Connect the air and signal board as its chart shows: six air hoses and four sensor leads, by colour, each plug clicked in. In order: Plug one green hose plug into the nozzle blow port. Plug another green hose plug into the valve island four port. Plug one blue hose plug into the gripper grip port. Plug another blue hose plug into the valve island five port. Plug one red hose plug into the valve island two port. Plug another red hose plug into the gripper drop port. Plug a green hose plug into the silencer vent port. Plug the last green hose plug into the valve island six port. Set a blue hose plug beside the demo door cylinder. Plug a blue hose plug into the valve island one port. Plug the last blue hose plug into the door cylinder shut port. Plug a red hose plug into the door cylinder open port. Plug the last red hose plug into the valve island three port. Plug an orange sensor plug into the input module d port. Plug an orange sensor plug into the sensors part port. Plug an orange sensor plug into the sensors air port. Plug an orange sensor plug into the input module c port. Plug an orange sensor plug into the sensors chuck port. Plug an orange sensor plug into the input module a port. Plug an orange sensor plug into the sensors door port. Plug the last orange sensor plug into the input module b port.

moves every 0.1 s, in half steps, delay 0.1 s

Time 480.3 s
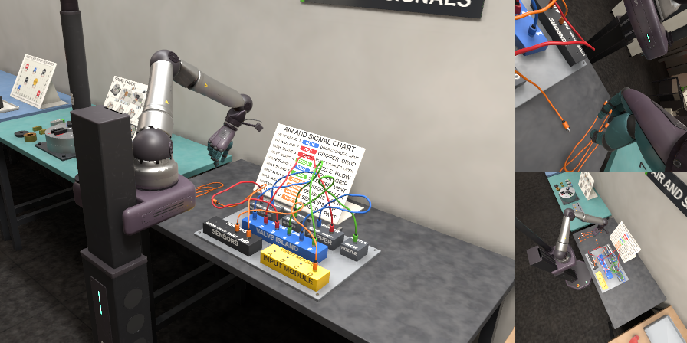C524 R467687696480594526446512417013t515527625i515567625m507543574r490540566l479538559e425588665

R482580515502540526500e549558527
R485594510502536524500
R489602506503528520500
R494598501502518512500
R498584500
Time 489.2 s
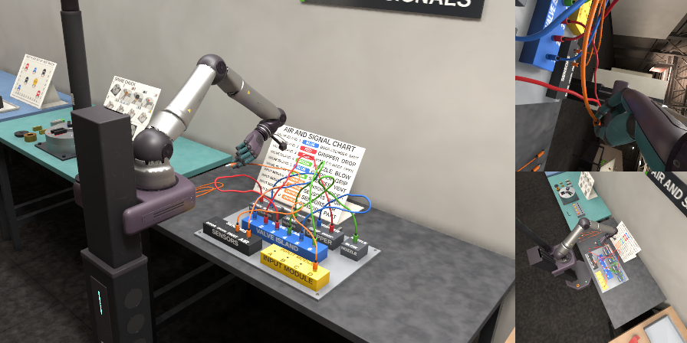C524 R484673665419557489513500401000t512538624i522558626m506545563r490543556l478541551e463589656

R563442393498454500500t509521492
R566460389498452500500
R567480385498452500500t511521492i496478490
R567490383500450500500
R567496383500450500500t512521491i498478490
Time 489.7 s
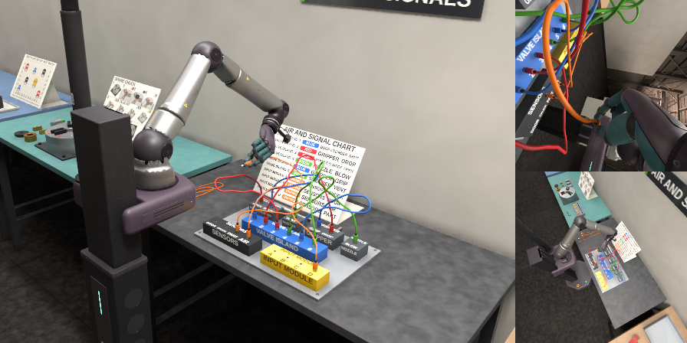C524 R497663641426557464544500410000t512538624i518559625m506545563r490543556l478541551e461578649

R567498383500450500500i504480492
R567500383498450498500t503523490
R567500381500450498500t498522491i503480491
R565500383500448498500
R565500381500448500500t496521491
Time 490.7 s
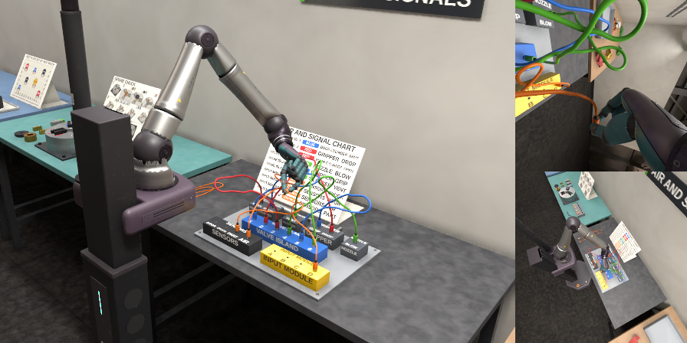C524 R526663590467560427591501459000t521538624i516559625m506545563r490543556l478541551e459564633

R553496395536484486500
R543494412542496483500
R532492432544504483500
R521492452544508481500
R513494468544510481500
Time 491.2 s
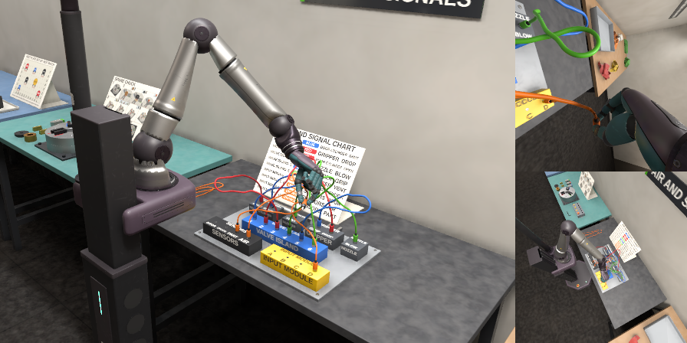C524 R536663571479580443594501466000t515537624i518559625m506545563r490543556l478541551e459557619

R505494481544512481500t503514495i501484494l500501499
R500494488544512481500t502509497i499490496
R497494494544512481500
R495496497543512479500i501490497
R494496499543514479500t502510497
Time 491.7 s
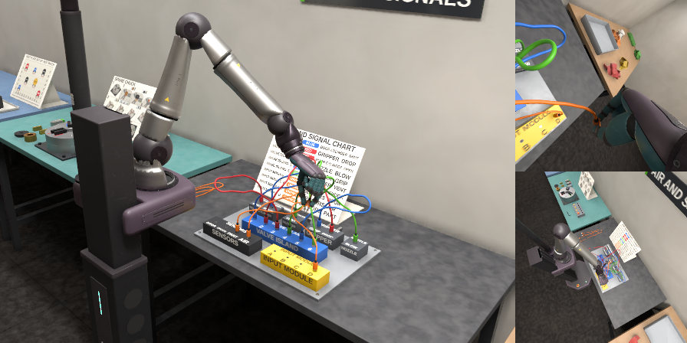C524 R538663569487595473591500458001t515536624i516559625m506545563r490543556l478542550e456552608

R492498499541514480500
R492498499541514478500
R490498500541512478500
R492498501541512476500
R492498499541512476500t502512496i501489496
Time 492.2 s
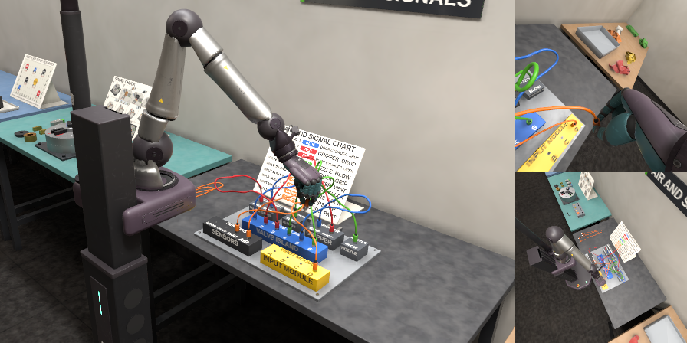C524 R537663571502600504586500450001t515536624i516559625m506545563r490543556l478542550e451549598

R492502501539512476500t502510497i501490497
R492502499537512476500t502511497
R492512501535512476500t502512496i502489496
R492524501537512474500t502510497i502490496e511510429
R492554503537512474500e548524432
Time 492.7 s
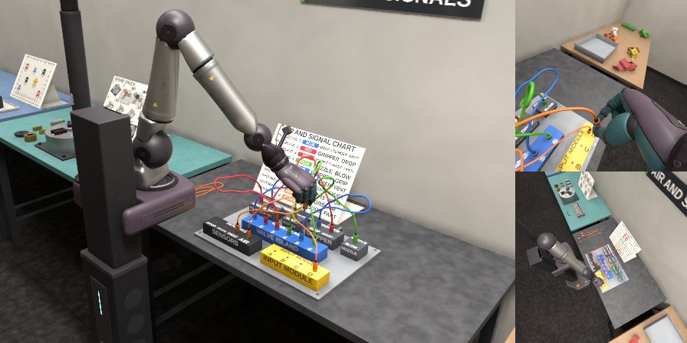C524 R536664572521593529582500442001t515536624i516559625m506545563r490543556l478542550e447548583

R490586503539512474500i501490497
R492614501531510477500
R494630499520508485500t502512496i502488496
R498632498t502511497i502489497
R498628500t502513496i502487496
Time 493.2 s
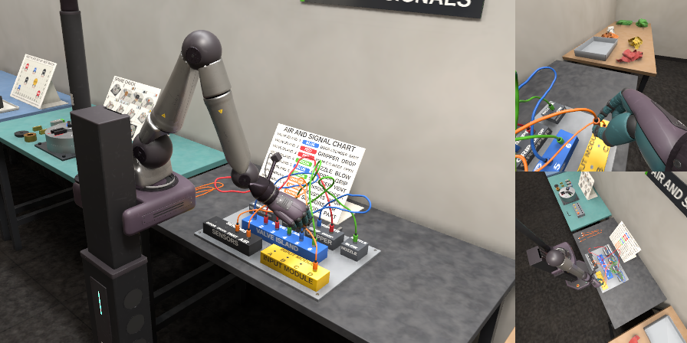C524 R536684573537581546577501437001t515536624i516559625m506545563r490543556l478542550e465558567

R498612500t502515495i502485495
R496594499t502518494i503483493
R496572501t502520493i503481492
R496552501t502516494i502484494
R498532500t502510497i502491497
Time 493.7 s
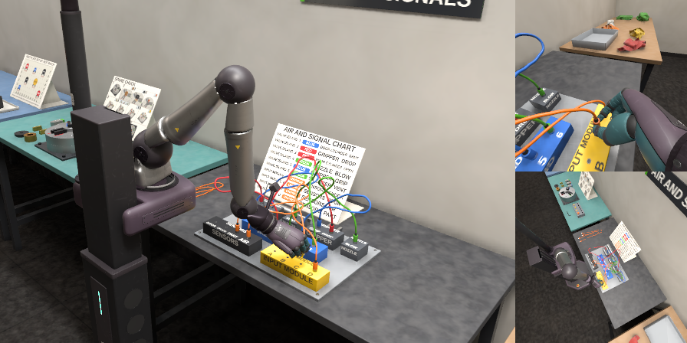C524 R536705573538580546577500436000t515537624i516559625m506545563r490543556l478542550e486578559

hold
hold
Rt501510497
hold
hold
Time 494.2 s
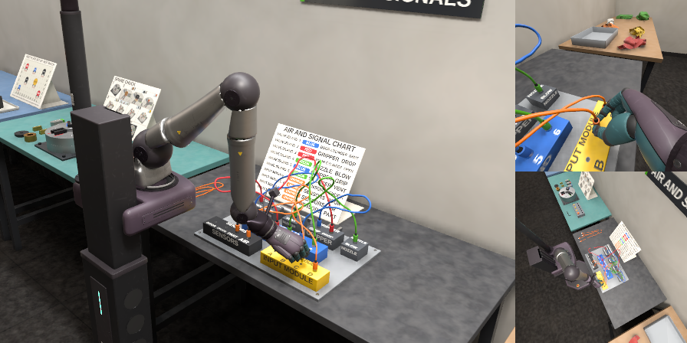C524 R536708573538580546577500436001t515536625i516559625m506545563r490543556l478542550e489582558

hold
hold
hold
R496500503
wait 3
R498502500
R496506501
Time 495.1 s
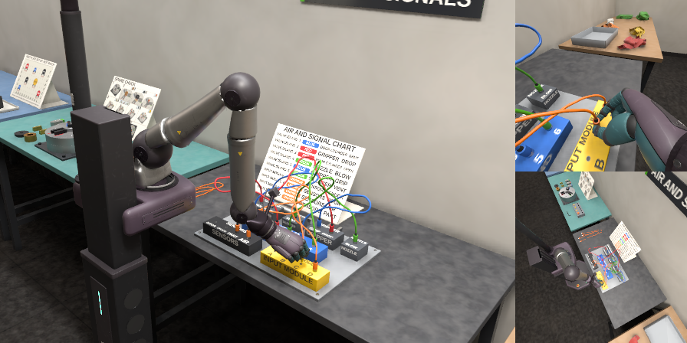C524 R536708573538580546577500436001t515536625i516559625m506545563r490543556l478542550e489582558

R496508501
R496510501
R498512500
R498512500
hold
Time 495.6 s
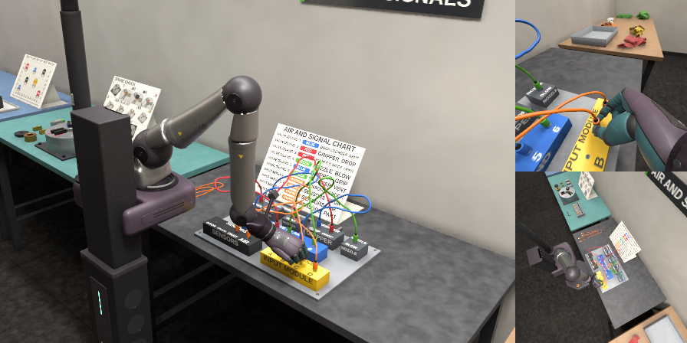C524 R535711573538580546577500436001t515536625i516559625m506545563r490543556l478542550e491584558

Rt502512496i501489496
Rt501514495i501487495
Rt502516494i502485494
Rt502518493i503483493
Rt502520492i504481492
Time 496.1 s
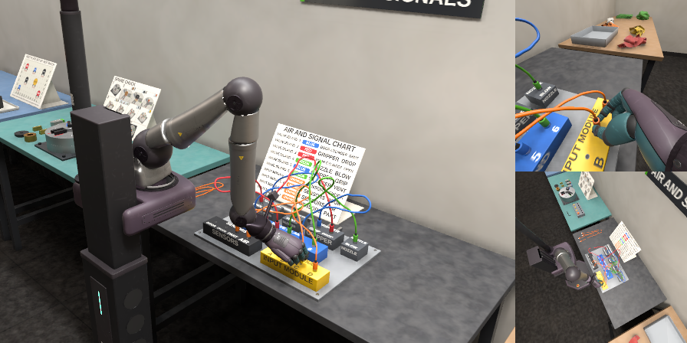C524 R535711573538580546577500436001t516537624i516559625m506545563r490543556l478542550e491585557

R498504500t503526489i505475489
R498504498t503527488i504474488
R498506498
R496512499
R494516501
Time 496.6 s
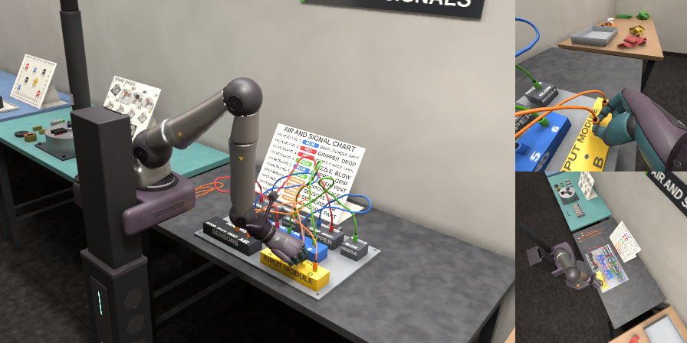C524 R535711573538580546577500436000t516537624i516559625m506545563r490543556l478542550e491585557

R494518503t502526488
R493520505500500500500
R493522505
R495524505
R495522507
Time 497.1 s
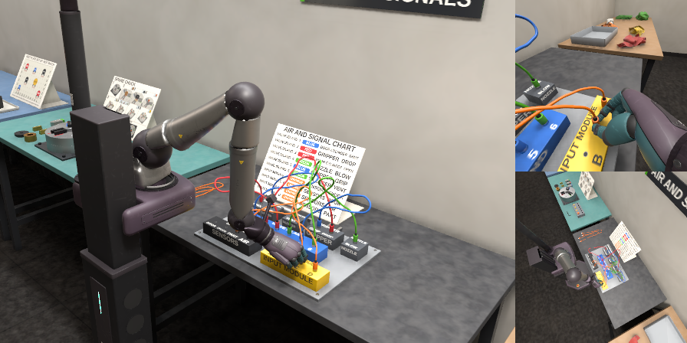C524 R535714573539580546577499436000t517538624i516559625m506545563r490543556l478542550e493587556

R495518507
hold
R497512507
R499506506
R501504506
hold
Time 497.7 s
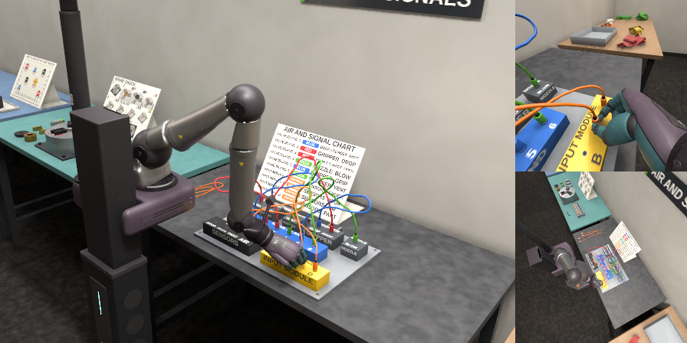C524 R534714573539580546577499436000t519539623i516559625m506545563r490543556l478542550e493588556

hold
hold
R501498504
R503494504
R503494504
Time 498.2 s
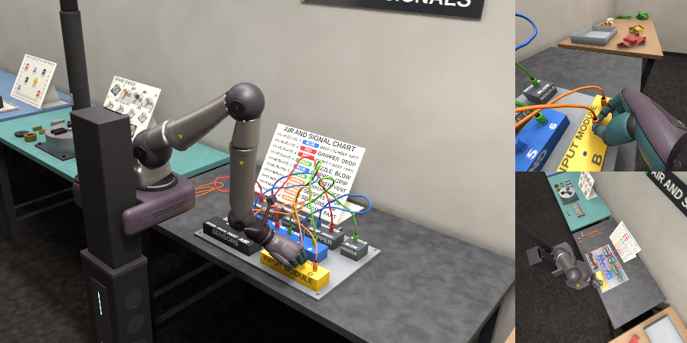C524 R534714573539580546577500436000t517539624i516559625m506545563r490543556l478542550e493588556

hold
R500496502t503526488
hold
hold
Rt501513495i502486495
Rt499500500i500499500
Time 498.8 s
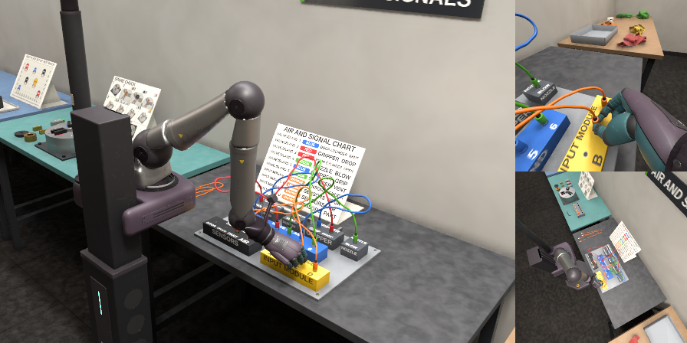C524 R535713573538580546577500436000t517539624i516559625m506545563r490543556l478542550e492587557

Rt500498500i500502500
Rt500496500i500504500
Rt500492500i500507500m500500502r500499502l500499501
Rt500491500i500507500m500501504r500497503l501498505
Rt499494500i499502500m500499504r500498506l500498504
Rm500498507r500499504l501498505
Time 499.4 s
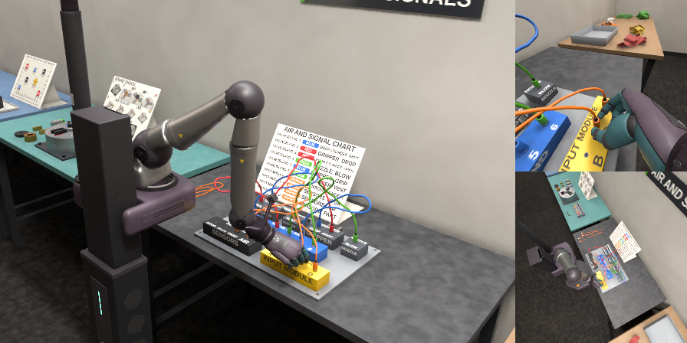C524 R535713573538580546577500436011t516530624i516567625m506545565r490541558l478541552e492587557

R495490497m500499506l500499504
R488472490i500499500m500501504r500500502l501499504
R483444482m500500502r500500502l500500502
R478412477m500500502r500500502l500500502
R476392486498500502500r500500502l500500501
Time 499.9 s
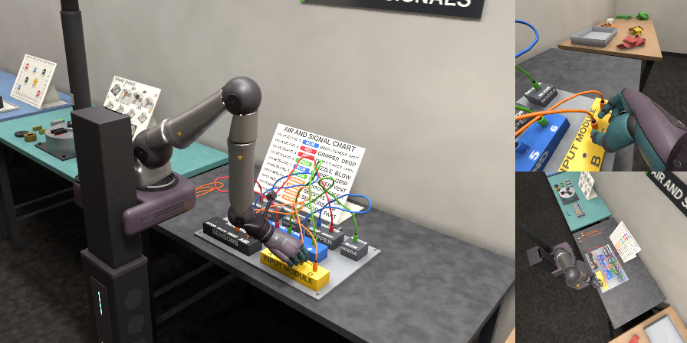C524 R534709572538580546577500436013t515527624i515567625m506544572r490540563l479539559e489583557

R475382506493498507500m500500502r500500502
R465398538484498515500r500500502
R449434575473496520500
R436468597467496525500e446436640
R431488604467496525500e455458628
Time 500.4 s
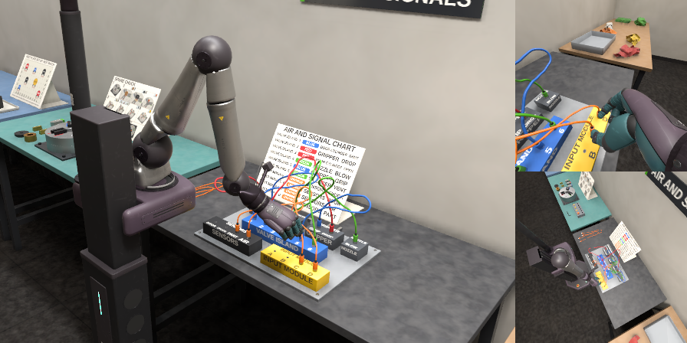C524 R527688575533586540577500437013t515527624i515567625m506543574r490540566l478539560e470560571

R431496602469498525500e454468612
R432498595471498525500e453478606
R435500591471496523500
R442500582475496520500
R450500572478498517500
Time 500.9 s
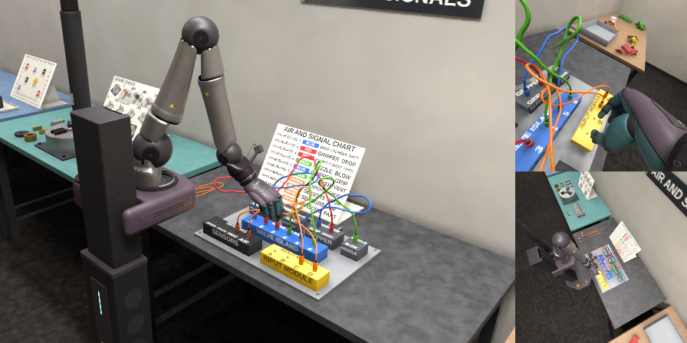C524 R513687595516597519579499439013t515527624i515567625m506543574r490540566l478539560e461553596

R460500557484500515500
R470500541488500512500
R481500523
R491500509
hold
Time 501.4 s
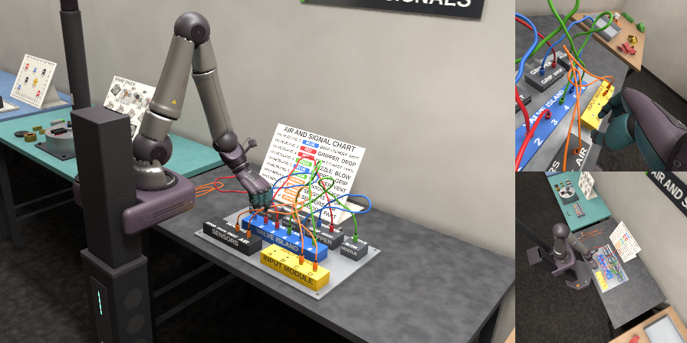C524 R505687606506600508580500439013t515527624i515567625m506543574r490540566l478539560e455552607

hold
hold
hold
hold
R499500496
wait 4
B497506500
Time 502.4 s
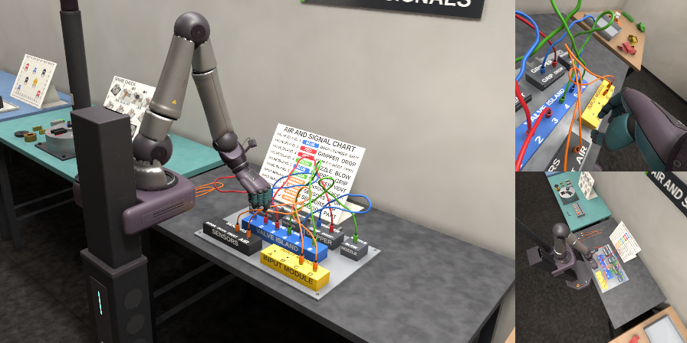C524 R504687607505600507580500440013t515527624i515567625m506543574r490540566l478539560e455552607

B492517500
B486530500
B480541501
B476549501
B475553501
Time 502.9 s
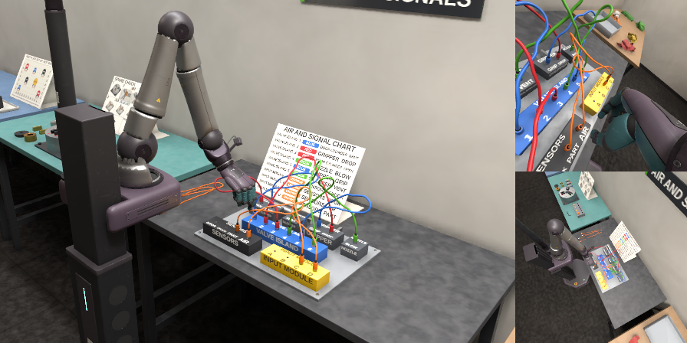C524 R489687611505600508580500440013t515527624i515567625m506543574r490540566l478539560e442552611

B475554500
R502500500498500500500 B476551500
R500500498 B478545501
B482537501
B488526500
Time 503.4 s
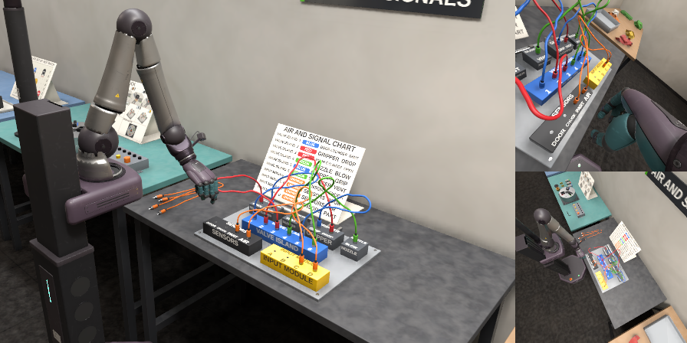C524 R460687621506600507580500440013t515527624i515567625m506543574r490540566l478539560e413552620

B494513500
hold
hold
hold
hold
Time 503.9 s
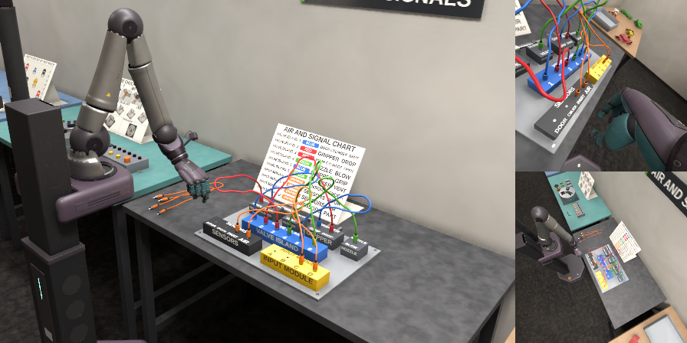C524 R455688622505600507580500440013t515527624i515567625m506543574r490540566l478539560e406552623

hold
hold
hold
R490500514494500503500
R479498532489500508500
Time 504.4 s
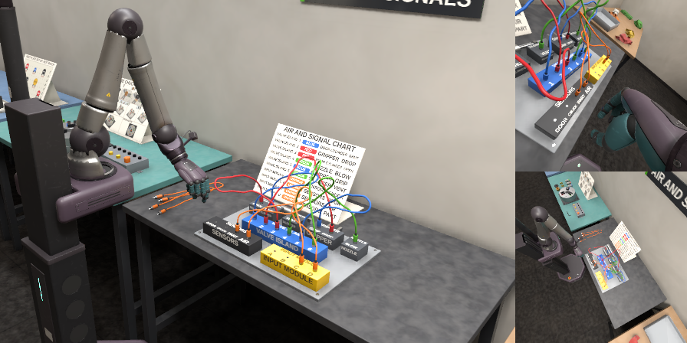C524 R455687622505600506580500440013t515527624i515567625m506543574r490540566l478539560e406552623

R460498559482498513500
R445500579476498518500
R432502595471496523500
R425502605467496525500
R422502609466496527500
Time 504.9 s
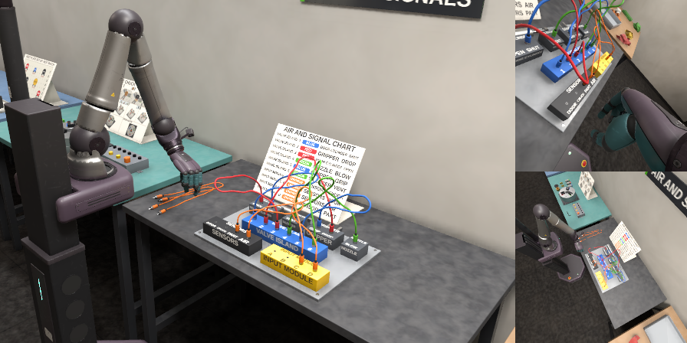C524 R445687636495599491581499441013t515527624i515567625m506543574r490540566l478539560e405553629

R420502609465498526500
R420510609465498526500
R421522607467498525500
R427538602467498525500
R432554595469498523500
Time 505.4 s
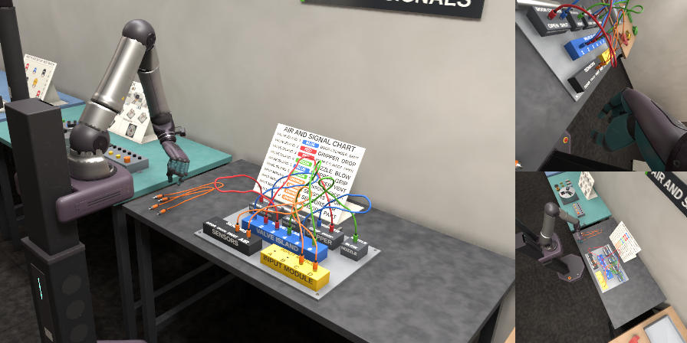C524 R428689659478592467582499443013t515527624i515567625m506543574r490540566l478539560e410562645

R437570589469496523500
R442580582471496521500
R453588564472498518500
R466590546478498515500
R481584523
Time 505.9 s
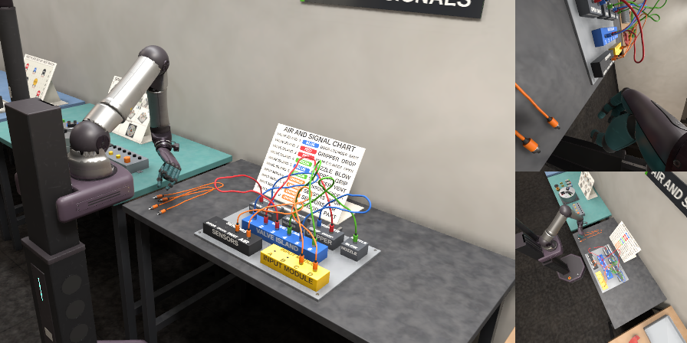C524 R416704676465577447583499445013t515527624i515567625m506543574r490540566l478539560e415585668

R493574509495500505500e502572538
R498556500498500502500
R500542498
hold
R502510498
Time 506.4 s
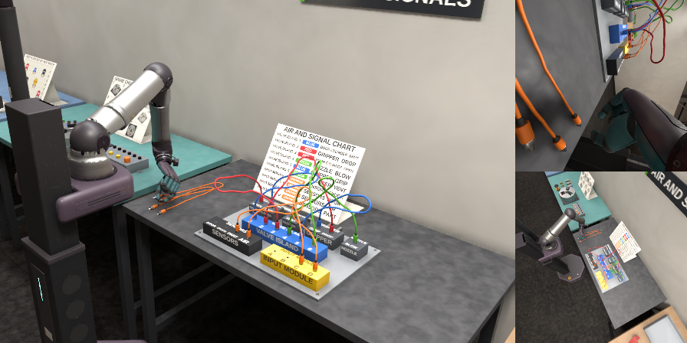C524 R414718678463573443584500445013t515527624i515567625m506543574r490540566l478539560e416601677

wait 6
R502498498
hold
hold
R502512498494500503500t500501500i500497499
R502528498487502508500t500506499i501492498m500500498r500500498l501501499
R502542500480502513500t500501500i500497500m499500500r499500500l501500500
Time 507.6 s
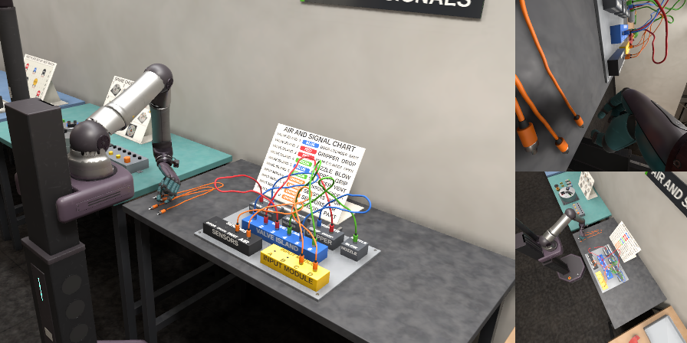C524 R414719678463573443584500445012t515527624i515566625m506543574r490540566l478539560e417603677

R502548500478504515500t501507499i501493499m500500498r500500499l500500499
R500544500483502511500t500501500i500501500m500500501r500500501l500500501
R500536498t500498501i500503501
R500526498i499505501
R499518496
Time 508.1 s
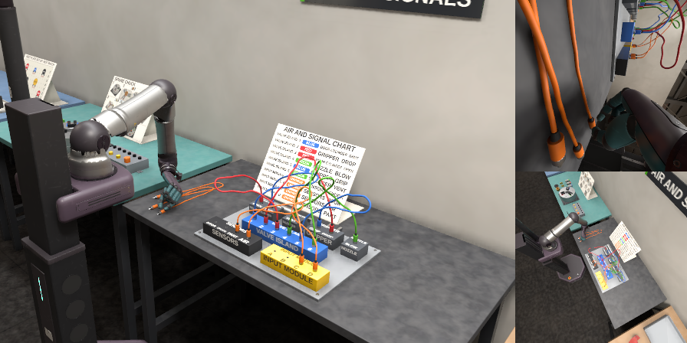C524 R414727678456562435583500444006t515532624i516562625m506543574r490540566l479539560e418617681

hold
R500504498
hold
Rt500506500i500496500
hold
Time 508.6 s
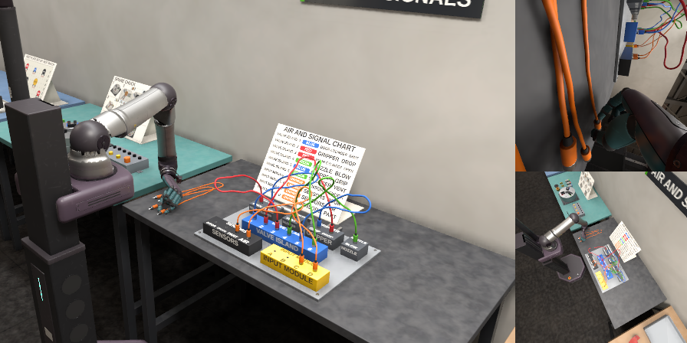C524 R414730678456562435583500444009t515529624i515564625m506544574r490540566l479539560e418619681

Rt500506500i500496500
Rt500505500i500496500
Rt501503499i501497499
Rt501507497i501493497m500500498r500500498l500500498
Rt502511496i502489496m500500497r500500497
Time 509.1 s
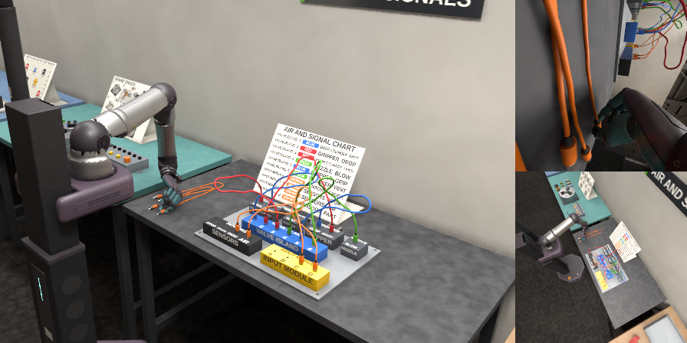C524 R414730678456562435583500444002t515535625i516560625m506543574r490540566l479539560e418619681

Rt502512496i502489496m500500497r500500497l501500497
Rt501512496m500500497r500500497
Ri501489496m500500497r500500497l501501497
Rt501512496m500500497r500500497
Rt501513496i502488496m500500497r500500497l500500498
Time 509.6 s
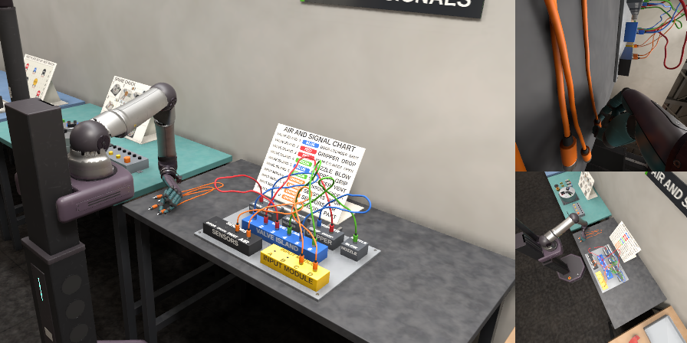C524 R414730678456562435583500444001t515535624i516559625m506544569r490540561l479540556e418619681

Rm500500497r500501497l500500498
Ri502487496m500500497l500500498
Rm500500497r500501498l500501498
Rt502514495m500500497l500501498
Ri502486495m500501498r499501498
Rl500501499
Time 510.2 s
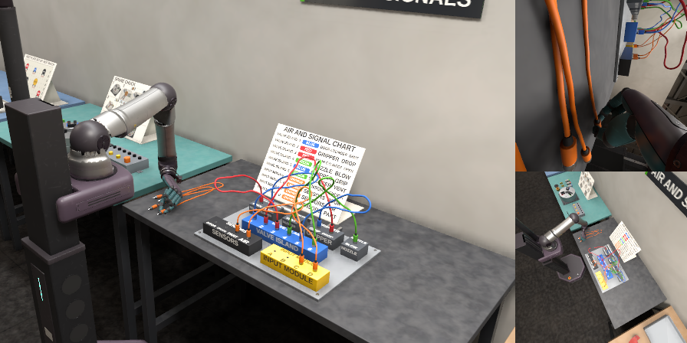C524 R414730678456562435583500444001t515536624i516559625m507544564r490541557l478541552e418619681

hold
Rt502515495r500501500
R500498498t503520493i504481492
R500494498t503520492i504480491
R502482502t503521492i504479491
R507466507i502479491
